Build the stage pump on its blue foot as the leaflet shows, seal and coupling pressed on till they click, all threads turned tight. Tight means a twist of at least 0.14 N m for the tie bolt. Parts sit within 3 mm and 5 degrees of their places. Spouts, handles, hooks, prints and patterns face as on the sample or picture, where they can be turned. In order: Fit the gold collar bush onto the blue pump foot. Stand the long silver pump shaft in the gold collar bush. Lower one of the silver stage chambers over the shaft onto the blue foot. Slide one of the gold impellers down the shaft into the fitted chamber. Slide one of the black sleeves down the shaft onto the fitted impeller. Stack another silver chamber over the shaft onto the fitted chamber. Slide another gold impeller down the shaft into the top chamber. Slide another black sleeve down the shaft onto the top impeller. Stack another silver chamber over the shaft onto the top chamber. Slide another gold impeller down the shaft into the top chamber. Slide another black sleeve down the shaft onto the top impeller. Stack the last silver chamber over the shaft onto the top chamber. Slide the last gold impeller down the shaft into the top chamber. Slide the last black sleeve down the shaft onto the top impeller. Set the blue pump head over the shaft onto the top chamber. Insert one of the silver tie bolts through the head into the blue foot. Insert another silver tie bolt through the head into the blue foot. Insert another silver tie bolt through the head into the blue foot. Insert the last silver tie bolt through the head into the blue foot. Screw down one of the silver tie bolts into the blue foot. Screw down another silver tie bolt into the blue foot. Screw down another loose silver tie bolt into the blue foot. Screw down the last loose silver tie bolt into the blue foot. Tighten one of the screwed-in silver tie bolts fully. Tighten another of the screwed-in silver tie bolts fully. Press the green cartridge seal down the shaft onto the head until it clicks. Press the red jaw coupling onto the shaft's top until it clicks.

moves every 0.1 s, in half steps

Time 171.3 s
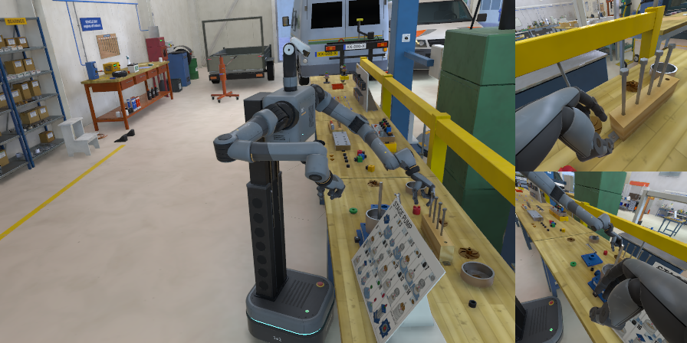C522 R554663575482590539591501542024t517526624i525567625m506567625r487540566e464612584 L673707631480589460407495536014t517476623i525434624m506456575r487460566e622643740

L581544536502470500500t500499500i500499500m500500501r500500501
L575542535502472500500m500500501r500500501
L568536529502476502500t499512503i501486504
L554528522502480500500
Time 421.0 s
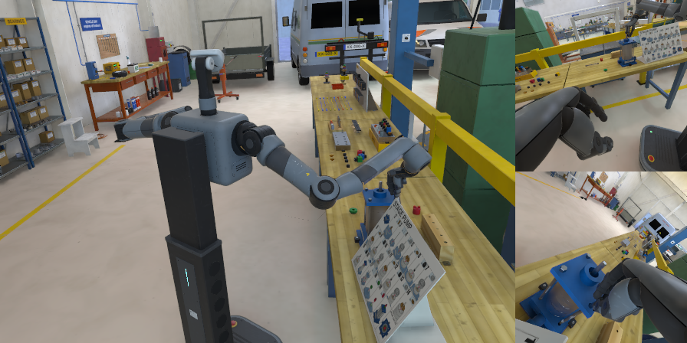C522 R622670584503600509483492598001t516538623i524556624m506557625r486542556e545638531 L418663716501591458400499497015t517476624i525431625m506456575r487460567e341611667

hold
hold
R500500500
R501504502498500501500
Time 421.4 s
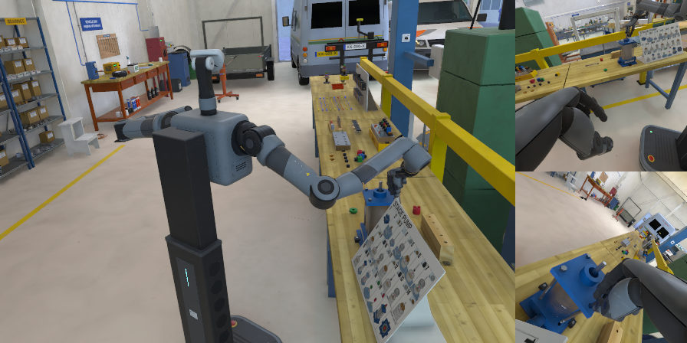C522 R622670584503600509483492598001t516538624i524556624m506557625r486542556e545638531 L418663716501591458400499497015t517476624i525431625m506456575r487460567e341611667

R501506504496500501500
R501506504494500502500
R501506504494500502500
R501504502
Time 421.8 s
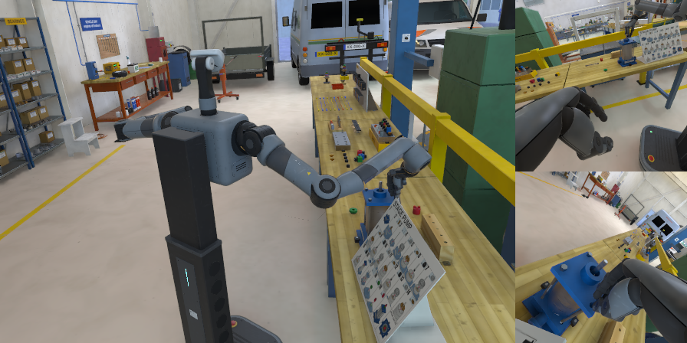C522 R622671585502600505484495599001t516538624i524556624m506557625r486542556e546638532 L418663716501591458400499497015t517476624i525431625m506456575r487460567e341611667

R500502500498500501500
hold
R500500500t506531485
hold
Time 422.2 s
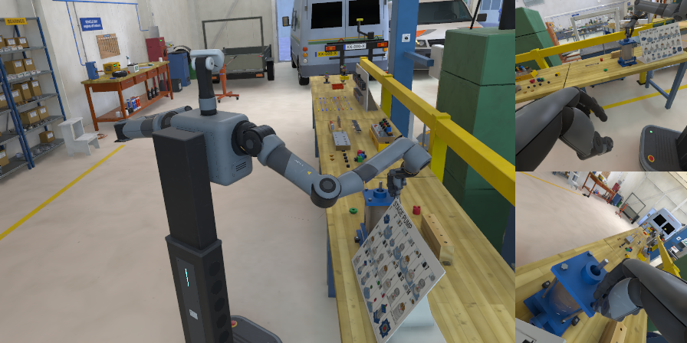C522 R622672585502600505484496599001t516538624i524556624m506557625r486542556e547638532 L418663716501591458400499497015t517476624i525431625m506456575r487460567e341611667

hold
hold
hold
R497500499502500499500
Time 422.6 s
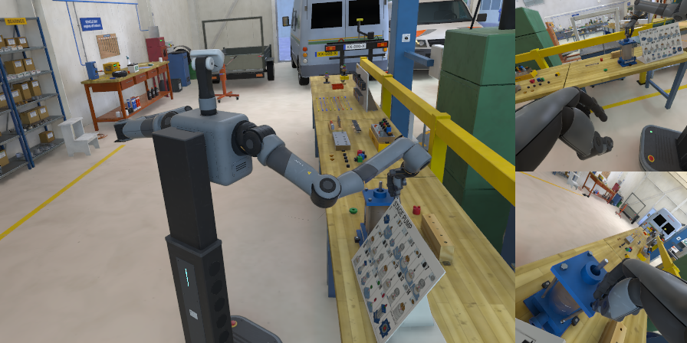C522 R622672585502600505484496599001t517538624i524556624m506557625r486542556e547638532 L418663716501591458400499497015t517476624i525431625m506456575r487460567e341611667

hold
R497500499501500497500
hold
R498500501501500497500
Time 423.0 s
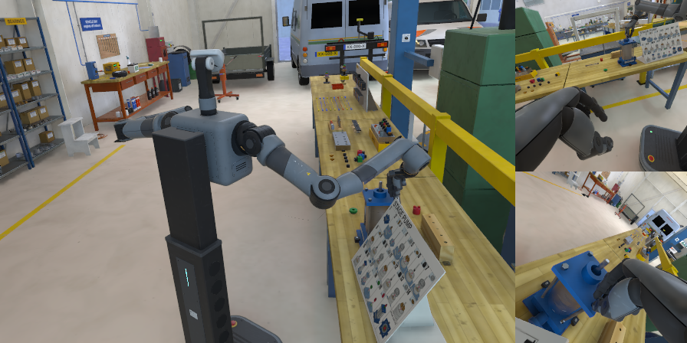C522 R622672585503600506484495599001t517538624i524556624m506557625r486542556e546638532 L418663716501591458400499497015t517476624i525431625m506456575r487460567e341611667

hold
hold
hold
hold
